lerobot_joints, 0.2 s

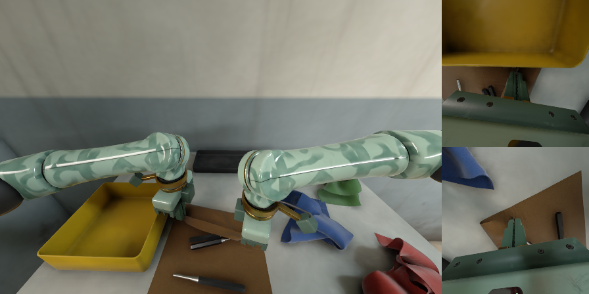R joints 117 28 -99 123 126 -97 50, 414 -75 869, 1 0 -100, -96 28 0, 2. L joints 103 33 -85 112 128 -115 13, 479 113 866, 0 0 -100, 97 -24 0, 2. Torso joints 189. Base. Head 0 32. Camera 226 0 1243, 85 0 -52, 0 -100 0
{"right_j1.pos": 117.1, "right_j2.pos": 27.8, "right_j3.pos": -99.4, "right_j4.pos": 122.7, "right_j5.pos": 125.6, "right_j6.pos": -97.3, "right_j7.pos": 49.6, "right_grip.pos": 2, "left_j1.pos": 103.1, "left_j2.pos": 33.2, "left_j3.pos": -85.3, "left_j4.pos": 111.9, "left_j5.pos": 127.6, "left_j6.pos": -115.2, "left_j7.pos": 13.2, "left_grip.pos": 1, "t1.pos": 189.0, "forward.pos": 0.0, "left.pos": 0.0, "turn_left.pos": 0.0, "pan.pos": 0.0, "tilt.pos": 31.6}

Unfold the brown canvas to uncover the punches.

{"right_j1.pos": 118.9, "right_j2.pos": 28.5, "right_j3.pos": -98.4, "right_j4.pos": 121.2, "right_j5.pos": 128.7, "right_j6.pos": -98.8, "right_j7.pos": 46.5, "right_grip.pos": 0, "left_j1.pos": 105.2, "left_j2.pos": 32.5, "left_j3.pos": -85.6, "left_j4.pos": 110.5, "left_j5.pos": 129.8, "left_j6.pos": -115.8, "left_j7.pos": 14.0, "left_grip.pos": 1, "t1.pos": 189.1, "forward.pos": 0.0, "left.pos": 0.1, "turn_left.pos": 0.0, "pan.pos": -0.1, "tilt.pos": 31.6}
